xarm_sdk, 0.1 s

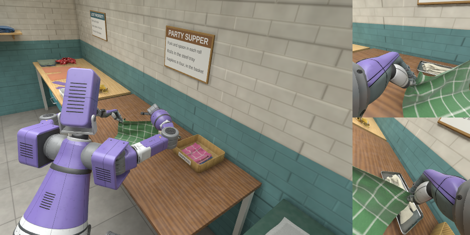R 722 -160 163, 23 0 -97, 97 10 23, 0, tips 13 42 124, 22 51 126, 4 49 125, -13 47 121. L 718 127 123, 17 -67 -73, -97 1 -23, 0, tips 14 -38 125, 22 -47 125, 3 -48 126, -12 -47 121. Base. Camera -585 -604 937, 86 20 -46, 26 -96 7
right.set_servo_cartesian([722.3, -160.1, 162.8, 166.8, 1.6, 95.7])
right.set_gripper_position(0)
right.move_thumb(13.3, 41.6, 124.3)
right.move_index(21.9, 51.0, 125.9)
right.move_middle(3.7, 49.0, 125.3)
right.move_ring(-12.6, 46.8, 121.4)
left.set_servo_cartesian([717.8, 126.7, 122.7, -162.1, -40.3, -102.3])
left.set_gripper_position(0)
left.move_thumb(13.8, -38.2, 124.6)
left.move_index(21.6, -47.5, 124.7)
left.move_middle(3.4, -47.7, 125.7)
left.move_ring(-12.1, -46.9, 121.3)
base.move(0.0, 0.0, 0.0)

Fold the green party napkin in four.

right.set_servo_cartesian([725.8, -160.5, 163.4, 166.6, 1.7, 95.7])
right.move_thumb(17.8, 62.8, 115.4)
right.move_index(19.3, 34.9, 118.8)
right.move_middle(4.9, 42.8, 122.2)
right.move_ring(-12.6, 46.7, 121.4)
left.set_servo_cartesian([720.2, 126.2, 123.6, -162.2, -40.8, -102.2])
left.move_thumb(15.6, -49.8, 120.8)
left.move_index(20.4, -41.2, 121.9)
left.move_middle(4.3, -43.7, 123.4)
left.move_ring(-12.1, -46.8, 121.3)
base.move(0.0, 0.1, 0.0)
